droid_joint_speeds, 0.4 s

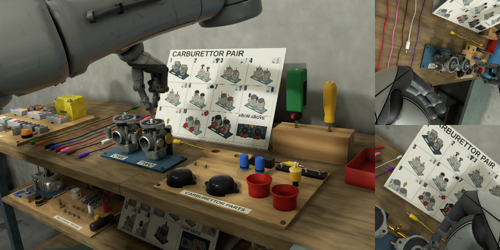R joints 94 39 -75 97 -117 81 -99, 623 15 987, 0 0 -100, 100 -1 0, 3, tips 16 36 134, 17 63 136, 7 47 73, -11 45 64. L joints 52 65 -42 52 -38 112 -129, 576 362 1088, -58 -80 18, -27 39 88, 22, tips 15 -31 134, 25 -69 136, 6 -70 135, -11 -70 131. Torso joints 661. Base. Camera -33 -636 1204, 74 60 -30, 61 -79 -8

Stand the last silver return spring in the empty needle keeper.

[0.00, -0.03, 0.00, -0.02, 0.00, 0.00, 0.01, 1.00, 0.000, 0.000, 0.000, 0.000, 0.000, 0.000, 0.000, 0.000, 0.000, 0.000, 0.000, 0.000, 0.00, 0.00, 0.00, 0.00, 0.00, 0.00, 0.00, 0.79, 0.000, 0.000, 0.000, 0.000, 0.000, 0.000, 0.000, 0.000, 0.000, 0.000, 0.000, 0.000, 0.000, 0.000, 0.000, 0.000]
